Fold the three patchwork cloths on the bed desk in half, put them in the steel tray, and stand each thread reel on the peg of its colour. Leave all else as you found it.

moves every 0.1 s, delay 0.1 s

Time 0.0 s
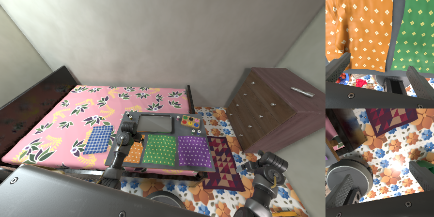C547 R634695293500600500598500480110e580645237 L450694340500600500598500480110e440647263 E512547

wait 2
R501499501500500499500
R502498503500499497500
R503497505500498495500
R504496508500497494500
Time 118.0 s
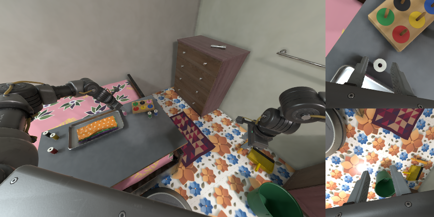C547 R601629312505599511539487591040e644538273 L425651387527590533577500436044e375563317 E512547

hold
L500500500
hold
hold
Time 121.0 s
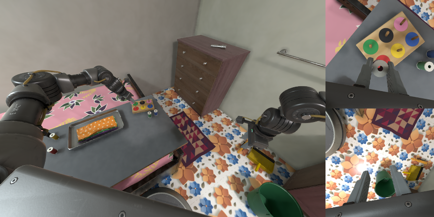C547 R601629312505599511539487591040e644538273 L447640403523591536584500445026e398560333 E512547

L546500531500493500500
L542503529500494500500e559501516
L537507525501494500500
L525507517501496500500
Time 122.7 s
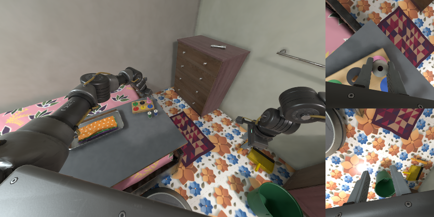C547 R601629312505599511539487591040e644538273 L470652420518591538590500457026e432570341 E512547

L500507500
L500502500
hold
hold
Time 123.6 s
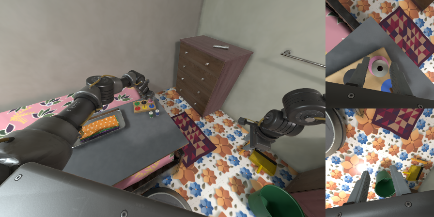C547 R607629305506599511546487588040e647538263 L484655422521590537587500451040e441571345 E516547

E612500
E610500
E588500
E554500
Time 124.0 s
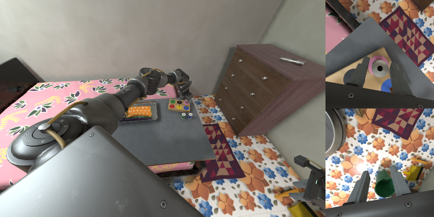C547 R629629250510599507580487559040e646538195 L571655410535590524556500417040e498571360 E543547

hold
hold
hold
hold
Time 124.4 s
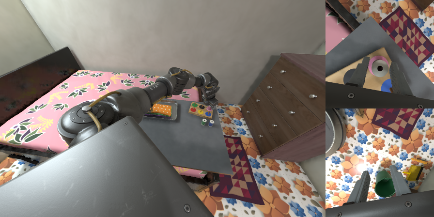C547 R631629233511599506587487547040e640538176 L595655399538590519545500410040e516571359 E550547

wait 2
L500494500
L499488500
L497479501
L492474501
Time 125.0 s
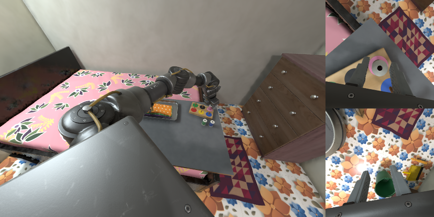C547 R631629233511599506587487547040e640538176 L594652398538590519544500410040e514568361 E550547

L479476505500498500500
L466484507500497501500e463486522
L454492510500495500500e451490524
L446498511499495500500
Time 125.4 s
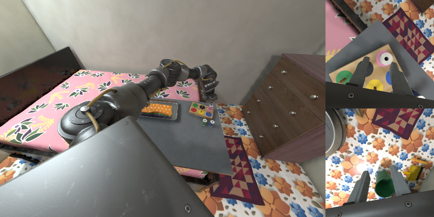C547 R631629233511599506587487547040e640538176 L584643401537590521547501412040e499562370 E550547

L442500512499495500500
L444500511500495500500
L445500511500494500500
L444500511499494501500
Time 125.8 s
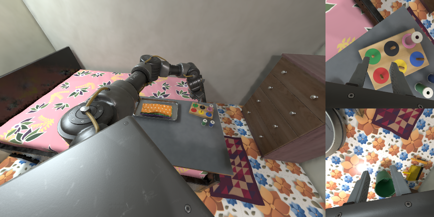C547 R631629233511599506587487547040e640538176 L561643405536590524554500416040e476563376 E550547

L444500512499495500500e451494505
L444500512500495500500
L444500511500494500500
L443499511500494500500
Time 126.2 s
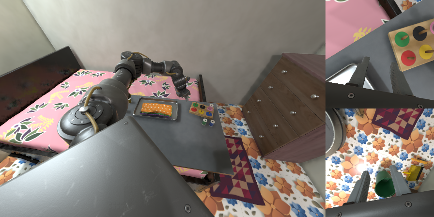C547 R631628233511599506587487547040e640537175 L537641410534590526561500421040e454559377 E550547

L443500511500495501500
L444500512500495501500
L445500512499495500500
L444500511499494500500
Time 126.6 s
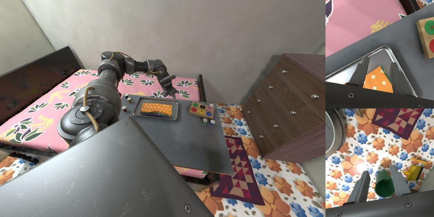C547 R631628233511599506587487547040e640537175 L513641414531591529567501426040e435559373 E550547

L443499511500494500500
L444499511500495500500
L444500512500495500500
L444500512500494500500
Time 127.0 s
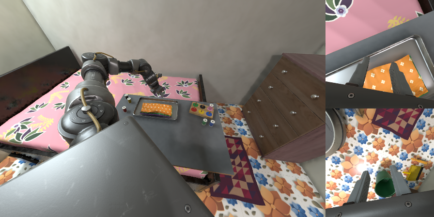C547 R631628233511599506587487547040e640537175 L489641419529591531573500431040e418557366 E550547

L445500512500494500500
L443500511500494500500
L443500511500495500500
L444499511500495500500
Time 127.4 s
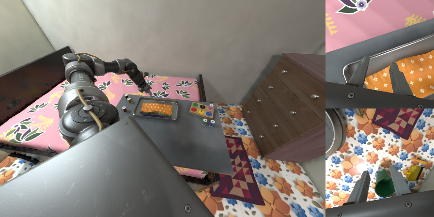C547 R631628233511599506587487547040e640537175 L465641424526591533578500438040e406555358 E550547

L444500512500494500500
L444500512500494501500
L444501511500494501500
L445503511500495500500
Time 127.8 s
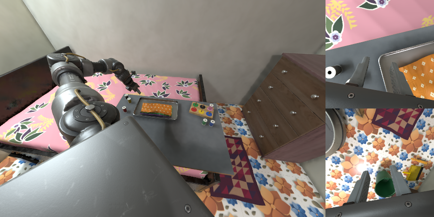C547 R631628233511599506587487547040e640537175 L442641428523591535583500444040e399553353 E550547

L449509510500495500500
L457516509501495500500
L470518506501496500500
L481515504500497501500
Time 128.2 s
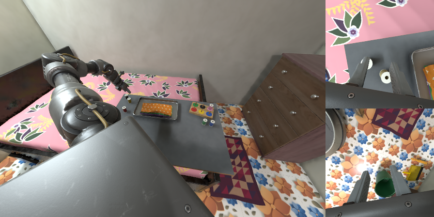C547 R631628233511599506587487547040e640537175 L422646432521591537587500450040e398553352 E550547

L491509502
L497503500
hold
hold
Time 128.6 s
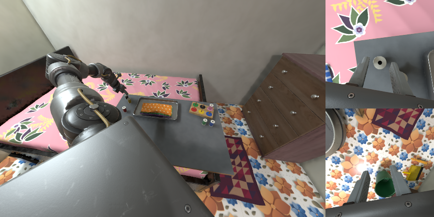C547 R631628233511599506587487547040e640537175 L418649433520591537588500452040e399554353 E550547

hold
L502504502
L503510503
L504517503
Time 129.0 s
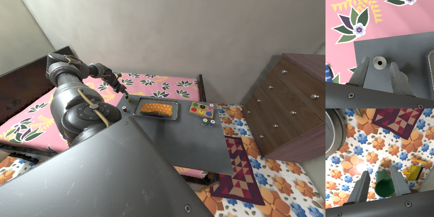C547 R631628233511599506587487547040e640537176 L419651433520591537588500452040e400555354 E550547

L503520503
L502518502
L501513501
hold
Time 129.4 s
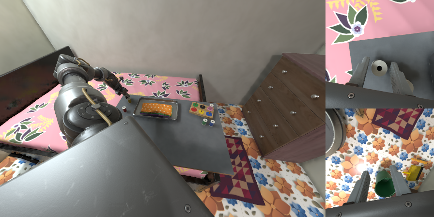C547 R631628233511599506587487547040e640537175 L420659434520591537588500452040e404557357 E550547

L500502499
L500500499
L500500500500500500483
hold
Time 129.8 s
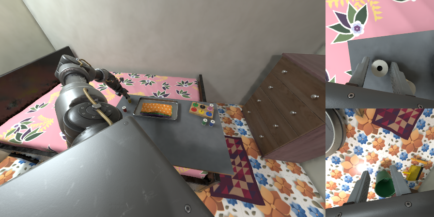C547 R631628233511599506587487547040e640537175 L420659434520591537588500452040e405558357 E550547

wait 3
L500500500
hold
hold
L500493500
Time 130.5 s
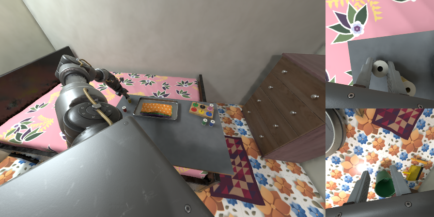C547 R631628233511599506587487547040e640537175 L420659434520591537588500452027e405558357 E550547

L500483500
L501470499
L505461498
L515461497
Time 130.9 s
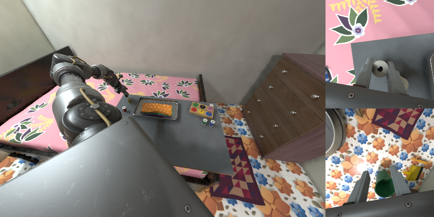C547 R631628233511599506587487547040e640537175 L421648434520591537588501452027e400554353 E550547

L527469495500501500500
L541481493500502500500
L550491491500502499500
L556497489500502499500
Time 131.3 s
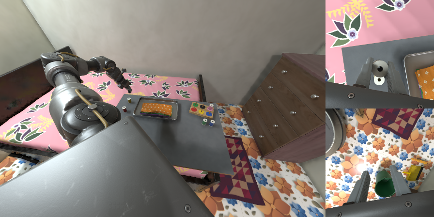C547 R631628233511599506587487547040e640537175 L436639431520591537587501450027e399552353 E550547

L557500489500502500500
L556500489500502500500
L556500489
L557500489499502499500
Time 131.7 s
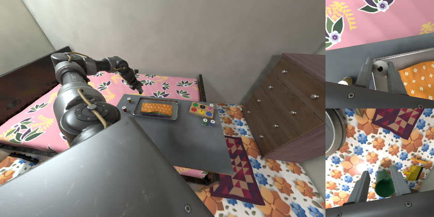C547 R631628233511599506587487547040e640537175 L460639427522591537586500448027e406555358 E550547

L557500489499502500500
L556499489500502500500
L556499489500502500500
L556499489500502500500e535505518
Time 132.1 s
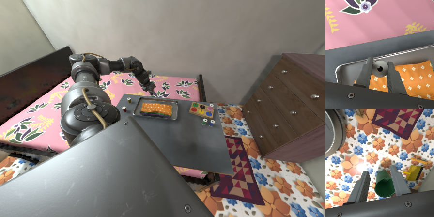C547 R631628233511599506587487547040e640537175 L484639423523591535584500446027e418558366 E550547

L556500489500502500500e538505517
L556499490500502500500e541504516
L556500489500502500500e542506514
L556500489e544506512
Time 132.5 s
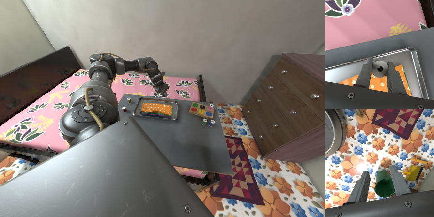C547 R631628233511599506587487547040e640537175 L507639418524591535583500444027e435560373 E550547

L556500489500502500500e546505510
L555500489500502500500e547504508
L555499489e548502506
L557499489501502500500
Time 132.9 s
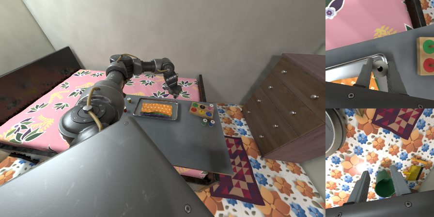C547 R631628233511599506587487547040e640537175 L531638414525591534581500442027e456562377 E550547

L557498489
L555499489500502500500
L556499489
L556500489500502499500
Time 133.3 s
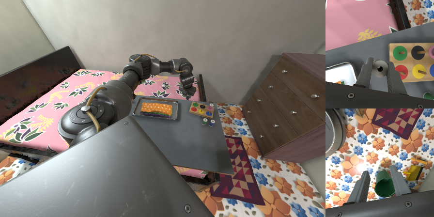C547 R631627233511599506587487547040e640537175 L554638410525591533580500440027e478563376 E550547

L555500489
L551503490501502500500
L545505491501502500500e547501482
L533507493e534501485
